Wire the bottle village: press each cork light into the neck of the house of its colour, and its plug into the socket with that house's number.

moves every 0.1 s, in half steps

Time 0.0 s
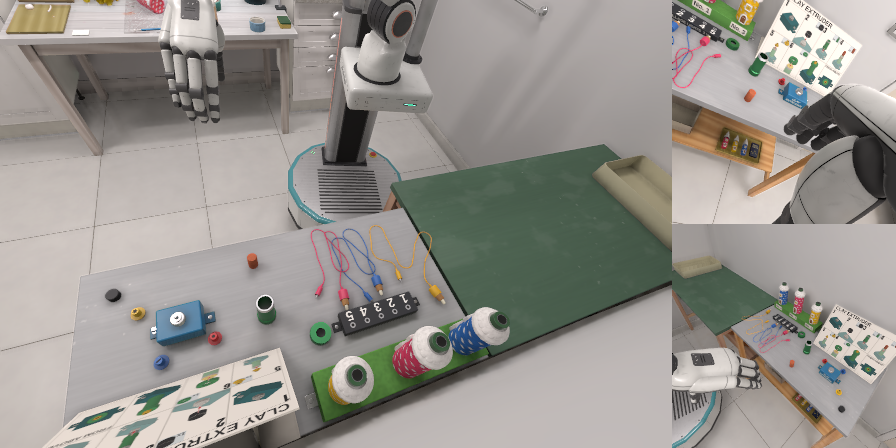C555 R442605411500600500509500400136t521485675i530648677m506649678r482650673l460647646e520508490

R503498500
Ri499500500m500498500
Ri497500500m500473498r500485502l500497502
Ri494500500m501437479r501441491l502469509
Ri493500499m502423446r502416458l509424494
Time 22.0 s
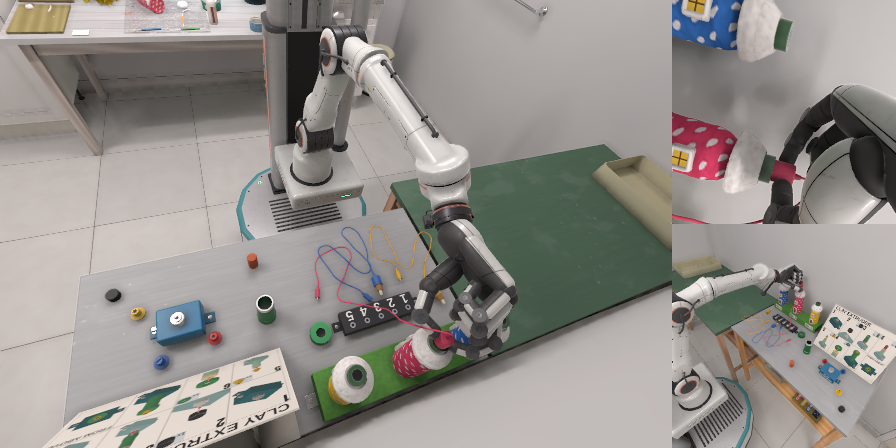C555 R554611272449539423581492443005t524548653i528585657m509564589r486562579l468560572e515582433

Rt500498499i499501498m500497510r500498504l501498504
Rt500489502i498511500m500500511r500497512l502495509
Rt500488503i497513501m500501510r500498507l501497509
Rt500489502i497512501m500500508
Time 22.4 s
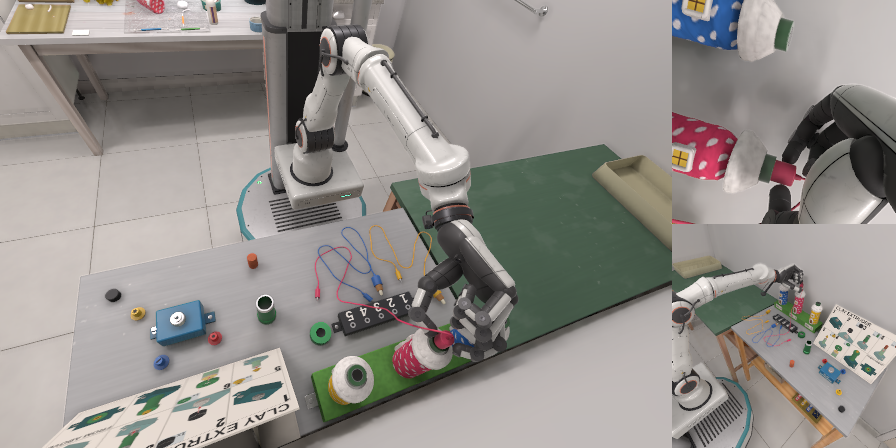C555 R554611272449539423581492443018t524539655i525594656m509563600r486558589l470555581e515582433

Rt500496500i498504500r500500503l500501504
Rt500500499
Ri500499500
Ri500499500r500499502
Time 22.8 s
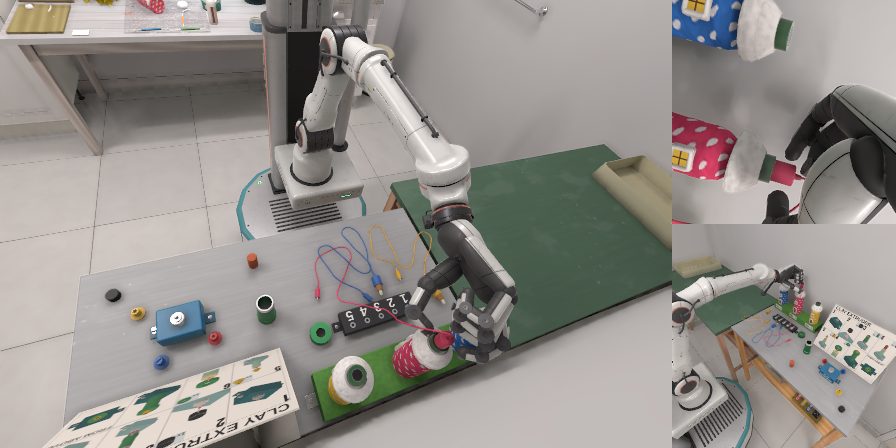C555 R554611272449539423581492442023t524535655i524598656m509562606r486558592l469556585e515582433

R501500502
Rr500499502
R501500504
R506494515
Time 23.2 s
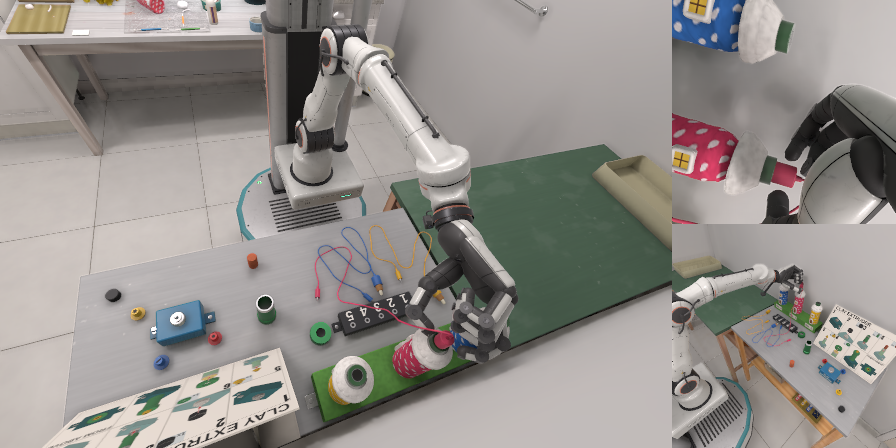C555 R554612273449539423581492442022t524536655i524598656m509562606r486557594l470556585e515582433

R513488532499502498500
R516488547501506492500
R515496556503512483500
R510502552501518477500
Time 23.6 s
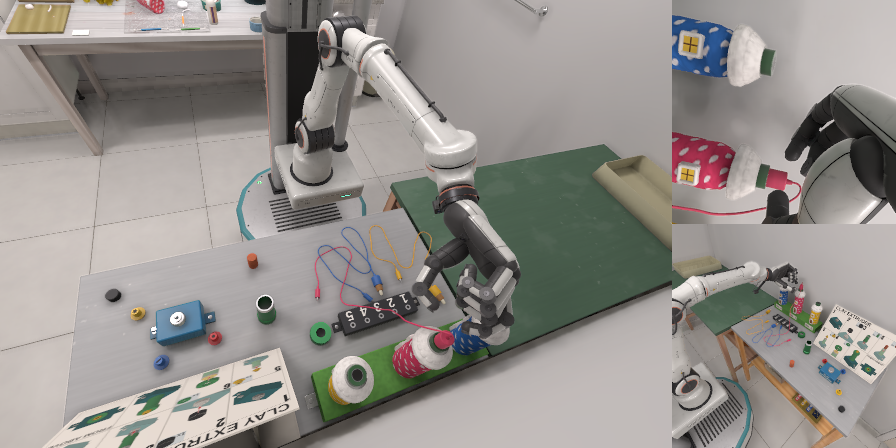C555 R557610281449543425578487439022t524536655i524598656m509562606r486557594l470556585e514581439

R503508547502522472500
R497514541504524471500
R494514541504524471500
R495518538504524471500
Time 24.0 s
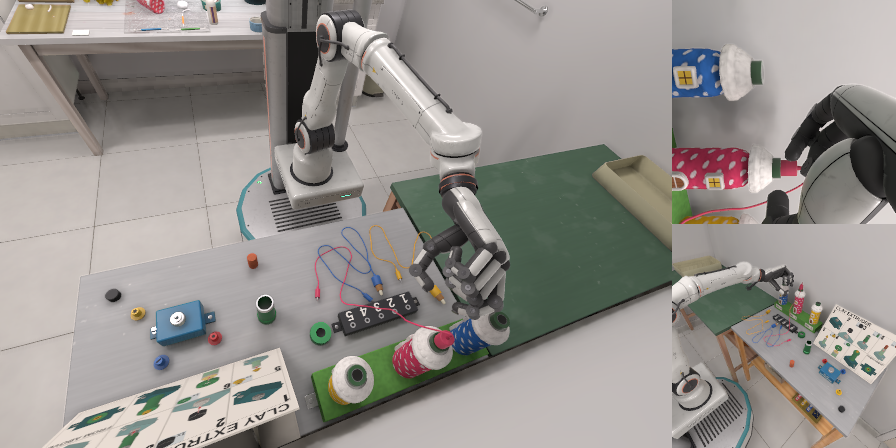C555 R557614292448557436560471426022t524536655i524598656m509562606r486557594l470556585e513579444

R494518536502524472500
R491518533502522472500
R489520532504522471500
R489522532504524471500
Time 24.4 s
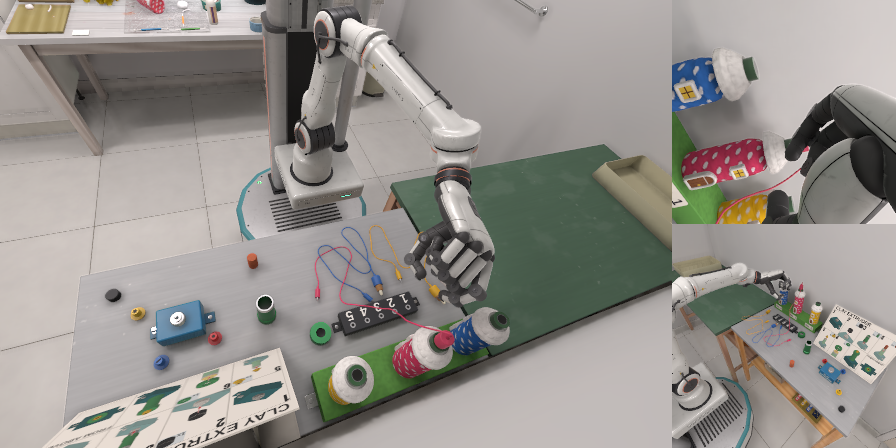C555 R556619300453569445539461417022t524536655i524598656m509562606r486557594l470556585e511579447

R489524532504524471500
R489524530502524472500
R486524529502524472500
R486526529504522471500
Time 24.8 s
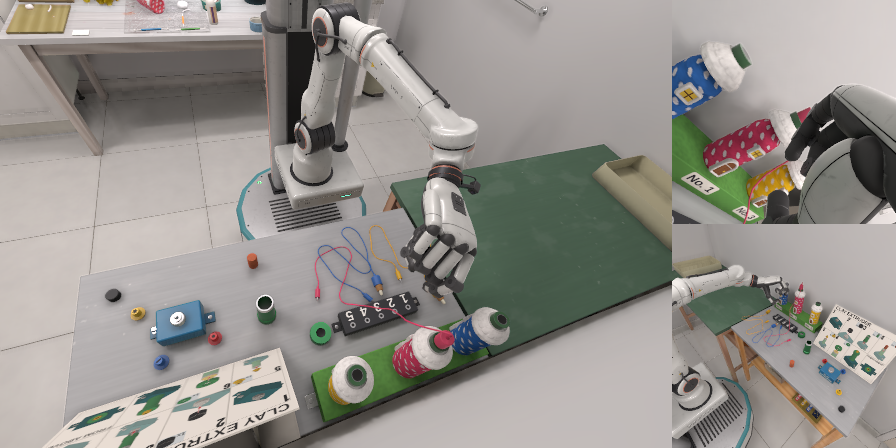C555 R554625306460578453517456412022t524536655i524598656m509562606r486557594l470556585e510578450

R486524529505522472500
R486528529505522472500
R488528528502522472500
R485528528502524472500
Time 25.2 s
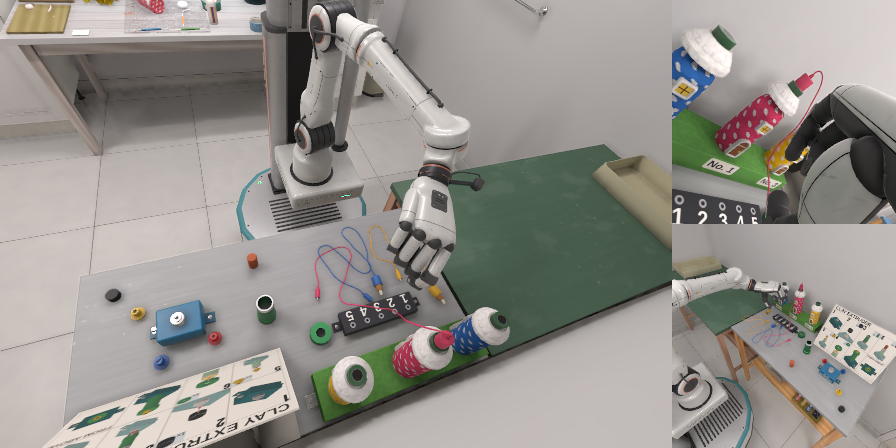C555 R552632313473588461490457410022t524536655i524598656m509562606r486557594l470556585e508578453

R486528525504524471500
R486530525504522471500
R484530526502522472500
R484532526502522472500
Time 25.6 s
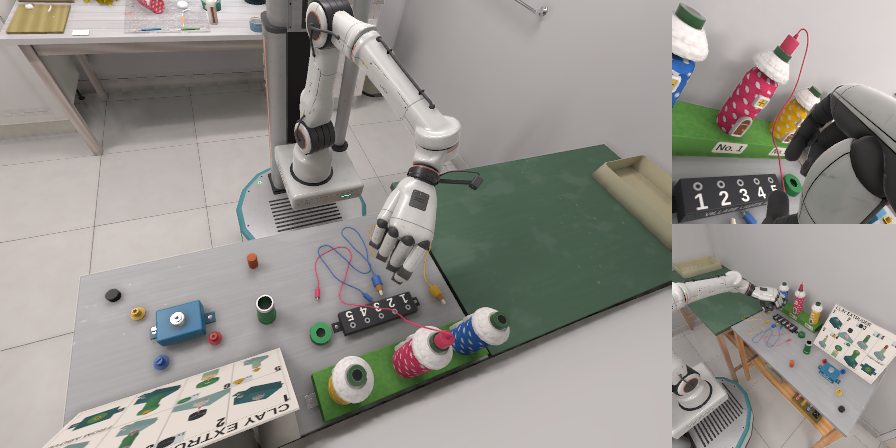C555 R550639318485593465468462413022t524536655i524598656m509562606r486557594l470556585e506578455

R484532523504522471500
R484532523504524471500
R484534523505524472500
R486536522505522472500
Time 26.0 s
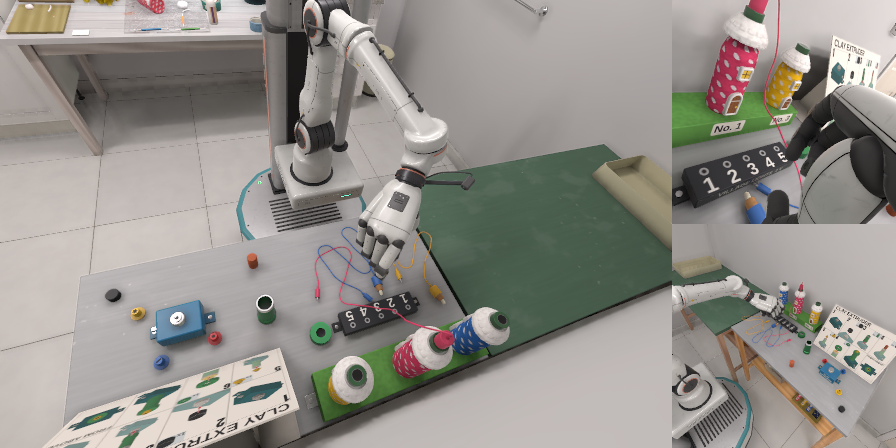C555 R548646324501595468446474420022t524536655i524598656m509562606r486557594l470556585e504578458

R488536521502522472500
R487536519502522472500
R487540519502522472500
R487544516504522471500
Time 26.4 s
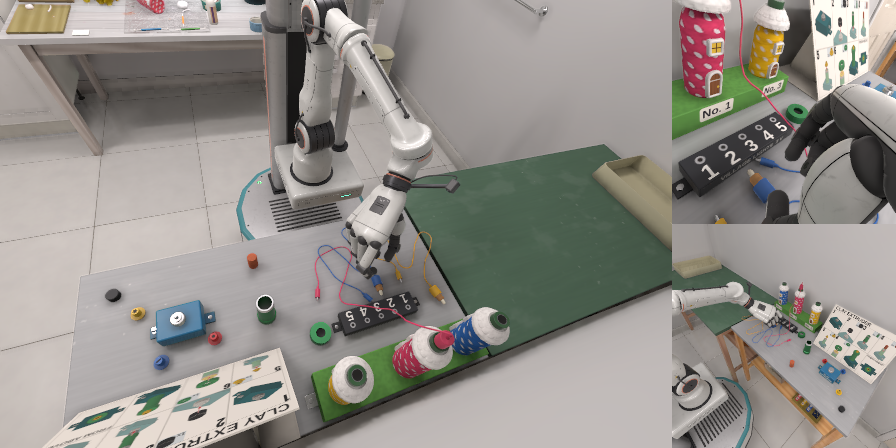C555 R546656328519593468428491432022t524536655i524598656m509562606r486557594l470556585e503578461

R489546515503520473500
R492544510503512483500
R496538505500506493500
R498524501
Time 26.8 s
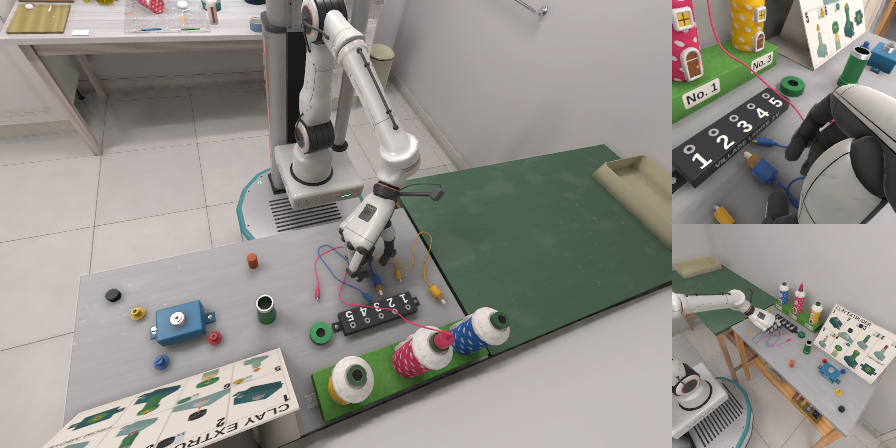C555 R545665330527590467422500438022t524536655i524598656m509562606r486557594l470556585e503578461

hold
hold
hold
R504502488501496502500
R507508475
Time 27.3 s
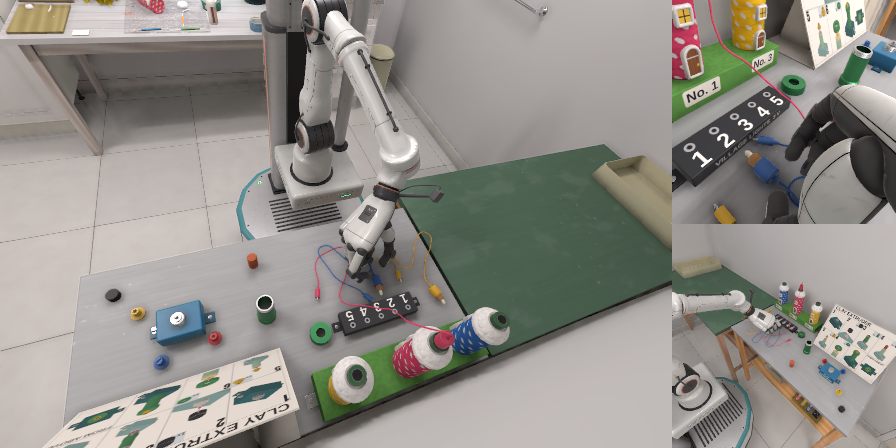C555 R545666329526591467422500437022t524536655i524598656m509562606r486557594l470556585e503578460

R507516475500496500500
R505520482
R501520492
R500514497
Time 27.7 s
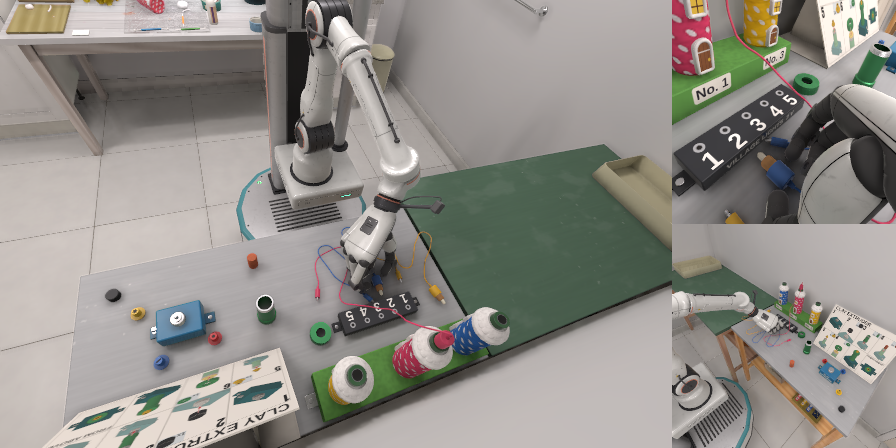C555 R547670325527591468424500435022t524536655i524598656m509562606r486557594l470556585e506578455

R498506501
R498502501
hold
hold
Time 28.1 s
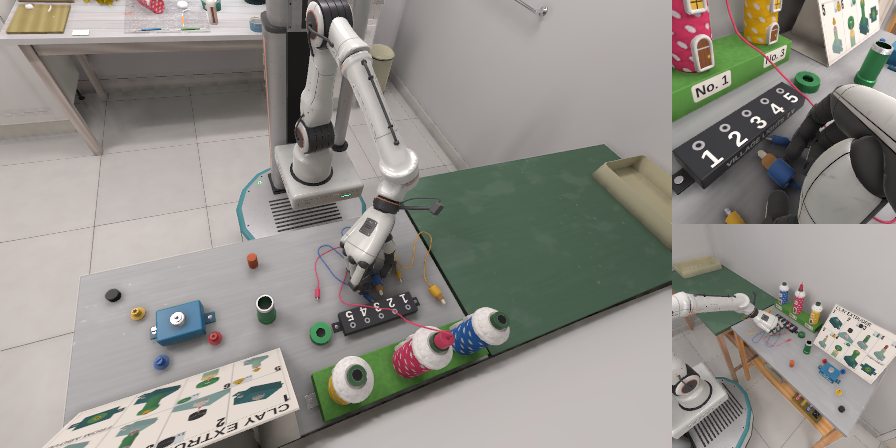C555 R547671324527591468424500435022t524536655i524597656m509562606r486557594l470556585e506578455

R500500503t500503500i500497500
Rt500505500i500495500
R500500503
Ri500495500
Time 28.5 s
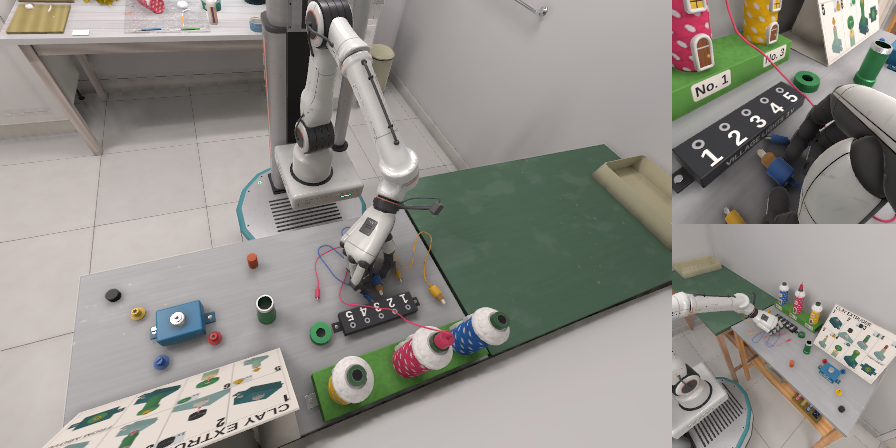C555 R547671325527591468424500435016t524540655i524593656m509562606r486557594l470556585e506578455

Rt500502500i500495500
hold
Rt500502500i500495500
Rt500503500i500495500
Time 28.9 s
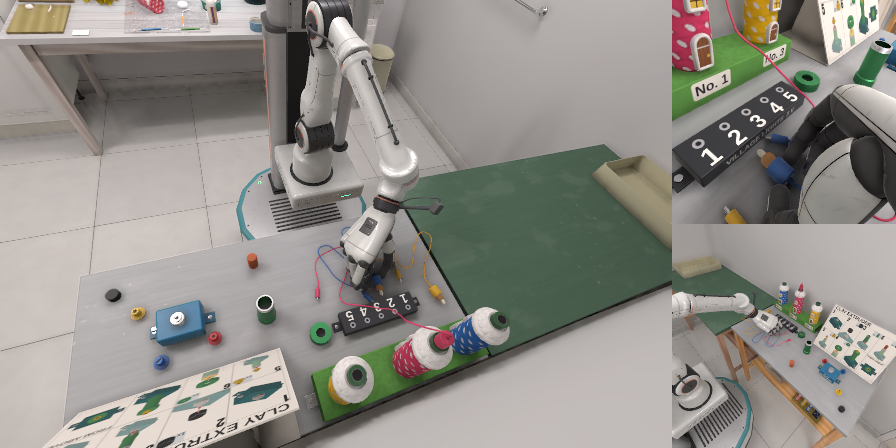C555 R547671325527591468424500435012t524542655i525589656m509561605r486557594l470556585e506578455

Rt500503500i501495500
Rt500500499i500499499
Rt501504498i501496498m500500497r500501497l501500497
Rt501507497i501493496m500499495r500500496
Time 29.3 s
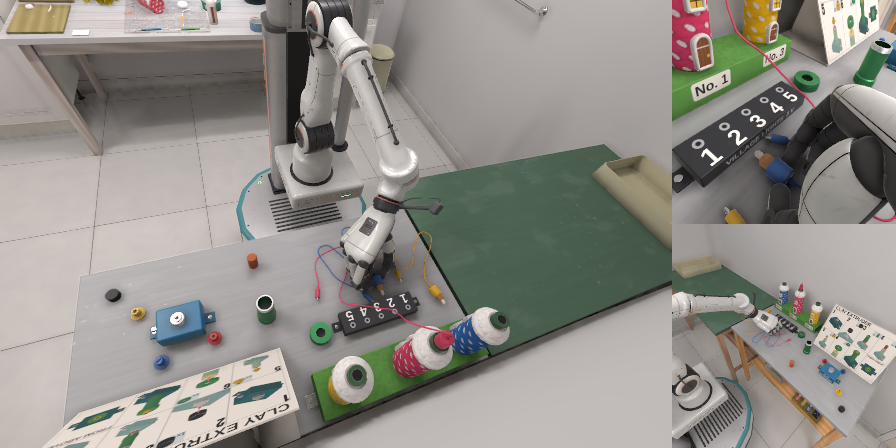C555 R547671325527591468424500435010t524543654i525587657m509561605r486557594l470556585e506578455

Rt501504499i501496498r500500496l501501496
R498498501t500504499i500496499m500500495r500500496l501501496
Rm500500495r500500496
Rr500500496l500501497
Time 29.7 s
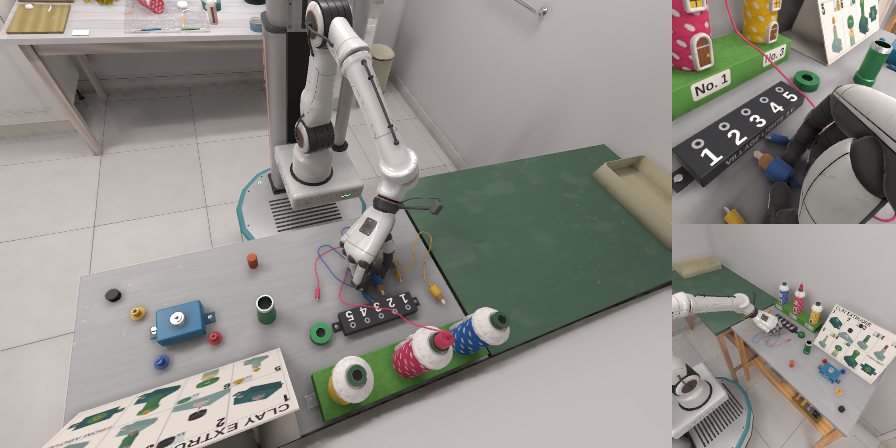C555 R547671325527591468424500435008t524544654i525586656m509561598r486557588l470557579e506578455

R500496500i501496498m500500496r499501496l500501497
R500480500m500500496r499501496l500501497
R502462499501498502500
R507444495501488509500m500501497r500501496l500501497
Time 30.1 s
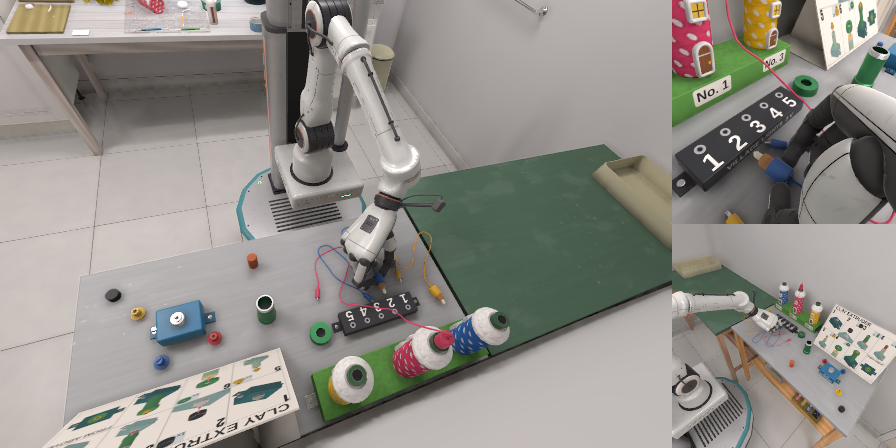C555 R547668325527591468424500435008t524544654i525586656m509561593r486558584l470558576e505578456

R510436490503478518500
R512436489503472522500t501504499i501496499m500502498r500502498l500501498
R514440488503470525500
R518446487502470523500t501505499i501495499m500502498r499502499l500500499
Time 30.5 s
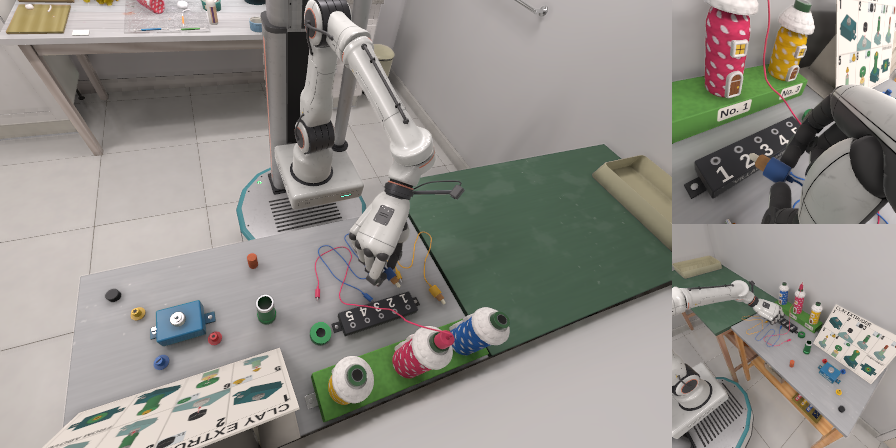C555 R549654323517595475439490422008t524544654i526585656m509563591r486559581l469560573e505578457

R520448486502472523500t501506498i501494497r499502499
R519452485502472523500t501507498i501493497
R520454483502472523500t501508497i501492496r500501499
R520456483502472523500t501507497i501494497
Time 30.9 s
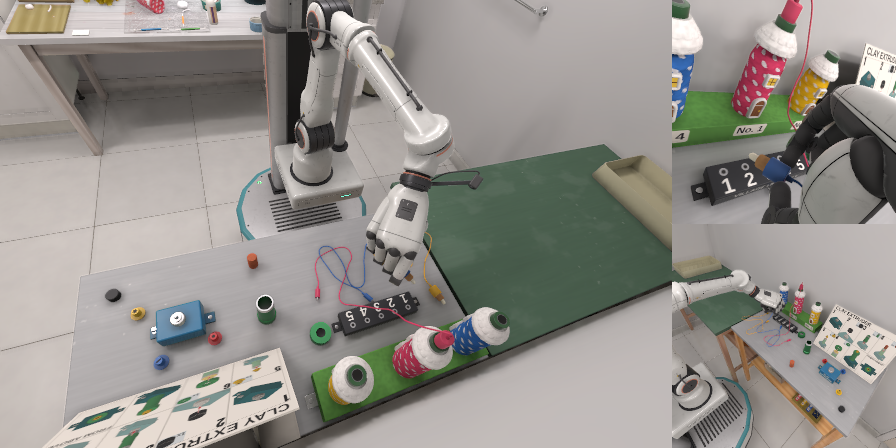C555 R553644320504598479459482410008t525545654i526584656m509564589r485561580l469559572e507578454

R521456485502472523500t501508497i501493497
R521456485502472523500t501509497i501492496
R522460482500472524500
R522460482500472524500t501510497i501490496
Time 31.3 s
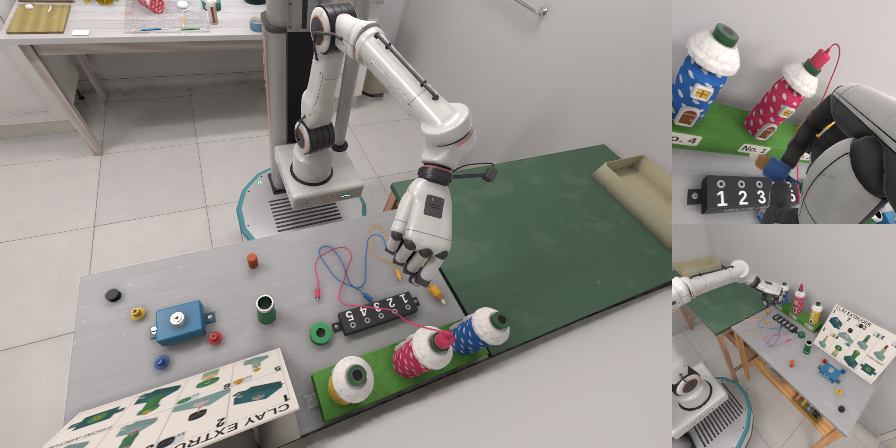C555 R557634316490597480483478404008t525545654i525584656m509564589r486561579l469559572e509578450

R525462483501474526500
R525462483500474524500
R523466481500474524500
R522466482500474524500
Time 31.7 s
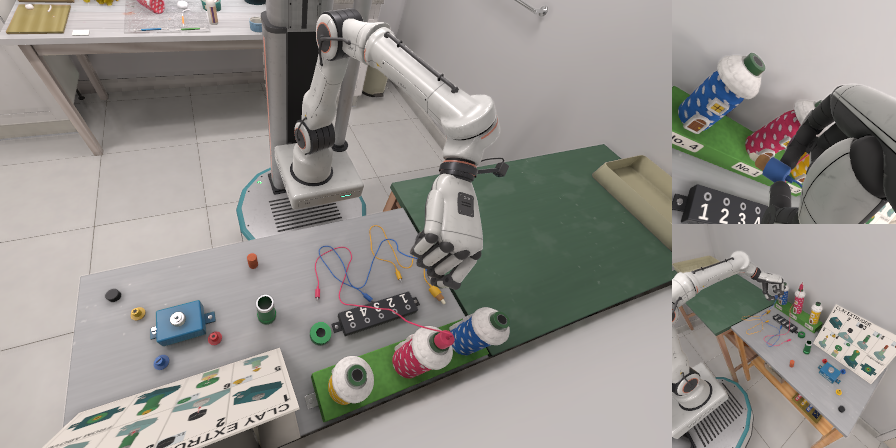C555 R562626312475594478507479403007t525545655i525584657m509564589r486561579l469559572e513579444

R525466483498474526500
R525466483498474526500
R523468481500474527500
R523470481500474527500
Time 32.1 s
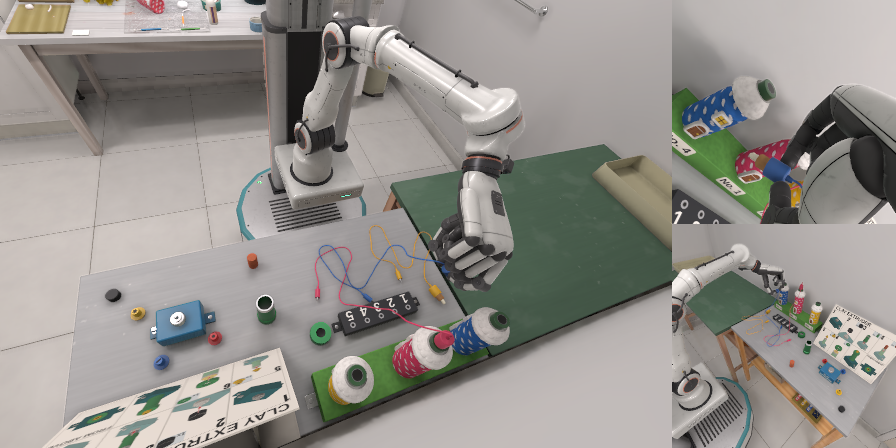C555 R567619307461588472530483406007t525545655i525584657m509564589r486561579l469559572e518581439

R523470481500474527500
R523472481498476526500
R523474481498476526500
R525474480497476527500
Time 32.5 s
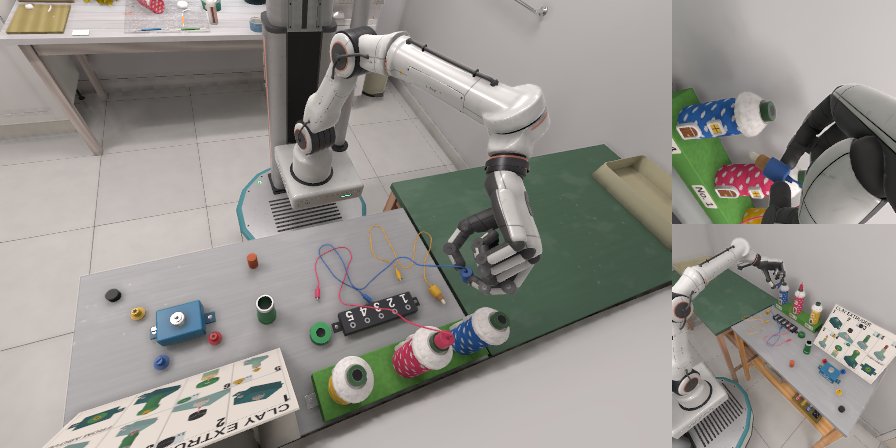C555 R572613303449578463550491414007t525545655i525584657m509564589r486561579l469559572e523584434

R525476480497476527500
R525478480498476528500
R524478478498476528500
R521480478498476528500
